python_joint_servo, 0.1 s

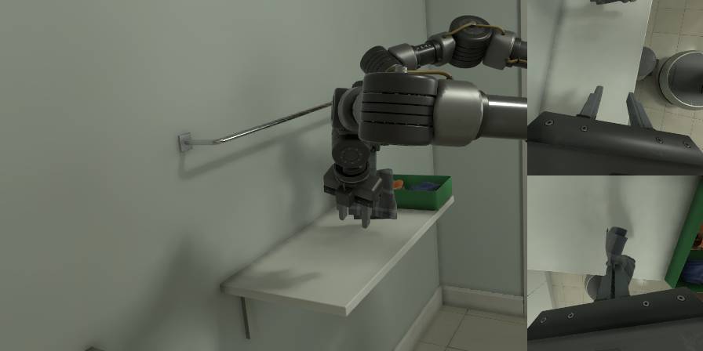R joints 113 -8 -120 58 -72 34 136, 623 -26 980, 5 0 -100, 34 -94 2, 3. L joints 109 50 -109 110 -53 10 62, 552 237 955, 23 -42 -88, -97 0 -26, 43. Torso joints 665. Base. Camera 41 1253 1339, 57 -79 -23, -82 -56 -12
right.servo_j([1.980, -0.135, -2.098, 1.016, -1.264, 0.598, 2.376])
right.gripper.move(0.003)
left.servo_j([1.910, 0.866, -1.895, 1.927, -0.929, 0.170, 1.073])
left.gripper.move(0.043)
torso.move(0.665)
base.move(0.000, 0.000, 0.000)

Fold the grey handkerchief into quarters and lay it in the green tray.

right.servo_j([2.016, -0.079, -2.108, 1.081, -1.243, 0.582, 2.268])
right.gripper.move(0.000)
